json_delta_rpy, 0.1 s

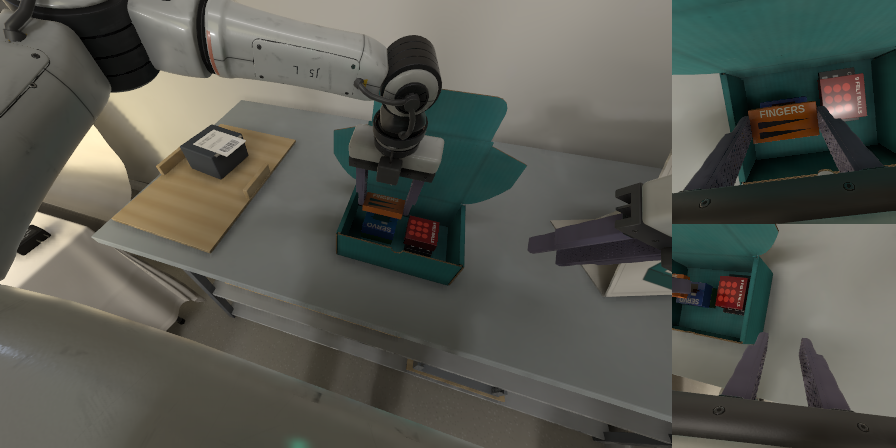R 429 -226 161, 31 30 -90, 2 -95 -31, 39. L 502 32 109, 21 -1 -98, -2 -100 0, 78. Base. Head 17 52. Camera 142 22 484, 59 18 -79, 29 -96 0

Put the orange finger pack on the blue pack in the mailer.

{"left": {"position": {"x": -0.1, "y": 0.4, "z": -8.7}, "grip": 0.55}}
